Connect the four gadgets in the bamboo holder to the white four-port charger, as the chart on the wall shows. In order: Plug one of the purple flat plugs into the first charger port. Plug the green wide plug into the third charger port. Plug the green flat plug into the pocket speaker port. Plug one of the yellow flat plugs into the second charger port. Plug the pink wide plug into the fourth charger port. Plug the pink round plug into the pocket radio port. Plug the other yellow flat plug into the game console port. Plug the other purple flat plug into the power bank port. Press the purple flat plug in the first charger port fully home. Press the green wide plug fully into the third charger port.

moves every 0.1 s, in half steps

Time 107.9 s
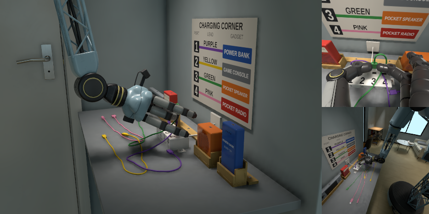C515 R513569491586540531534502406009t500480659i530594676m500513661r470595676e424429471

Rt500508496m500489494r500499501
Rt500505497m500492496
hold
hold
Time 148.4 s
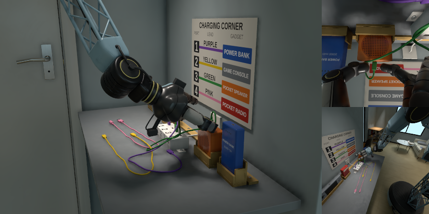C515 R535566459581553526472497596027t500473657i530628654m500523660r470622660e418439481

R452486483t500500501e478484513
R434476479t500502501i500505494e470472514
R421464473t500503501i500504495e466460511
R415456473t500503500i500503496e461450510
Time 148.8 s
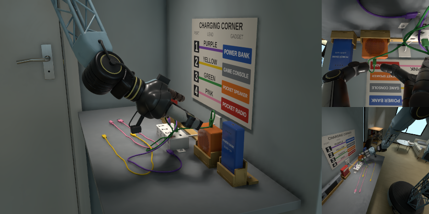C515 R523562455581553526472497596026t500473658i530627654m500522660r470622660e413434483

R415454473i500504495e462450506
R419456474i500503495e467450501
R438468478t500501500i500499500e474464501
R458478484i500499501
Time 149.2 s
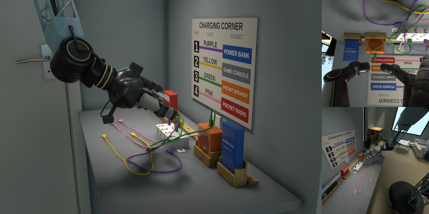C515 R507554450581553526472497596024t500475658i530625657m500522660r470622660e405424485

R480488492
R493496497i500502498
Ri500504497
hold
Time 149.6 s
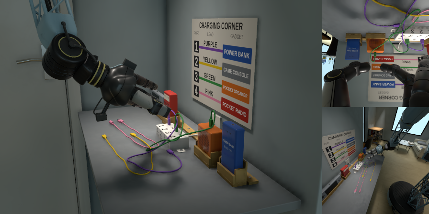C515 R504552449581553526471497596024t500475658i530622659m500522660r470622660e404423485

Ri500503497
Ri500501499
hold
R496500509500502502500t500498500m500502500
R487502527501506506500
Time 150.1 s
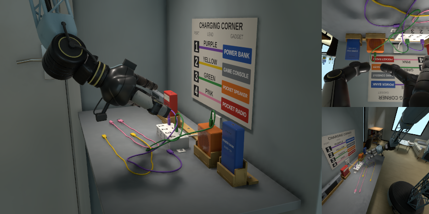C515 R504552449581553526472496596024t500475658i530625657m500523660r470622660e404422485

R481504547500512512500
R475504558500520520500
R474504564501526526500
R473504565502528530500
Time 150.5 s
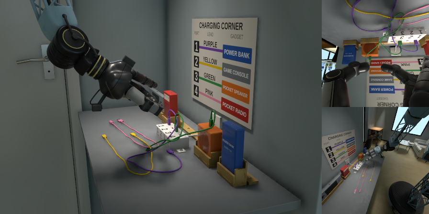C515 R500554460576562517484493598028t500473658i530625657m500524660r470622660e395414486

R473506565503528534500
R473506565503526536500
R473504567503522536500
R473504567503522536500
